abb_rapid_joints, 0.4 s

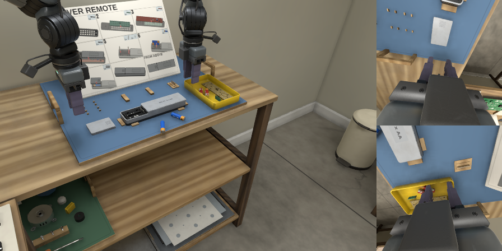R joints 67 35 -117 104 -54 -27 65, 326 -175 73, 0 0 -100, 100 0 0, 39. L joints 66 51 -116 118 -56 -33 60, 276 241 109, 0 1 -100, -100 0 0, 31. Torso joints 729. Base. Camera -412 356 530, 65 -47 -60, -56 -83 4
T_ROB_R: MoveAbsJ [67.2,34.7,-117.5,103.8,-53.8,-27.3,64.8], vmax, fine, tool0;
T_ROB_R: g_MoveTo 38.6;
T_ROB_L: MoveAbsJ [66.5,51.1,-115.5,118.0,-56.0,-32.6,60.5], vmax, fine, tool0;
T_ROB_L: g_MoveTo 31.3;
Set_torso [729.1];
Set_base [0.0,0.0,0.0];

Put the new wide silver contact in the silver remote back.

T_ROB_R: MoveAbsJ [67.5,27.1,-113.7,90.2,-55.8,-20.0,61.2], vmax, fine, tool0;
T_ROB_R: g_MoveTo 41.6;
T_ROB_L: MoveAbsJ [66.4,51.1,-115.5,118.0,-55.9,-32.6,60.4], vmax, fine, tool0;
Set_base [0.1,0.0,0.0];
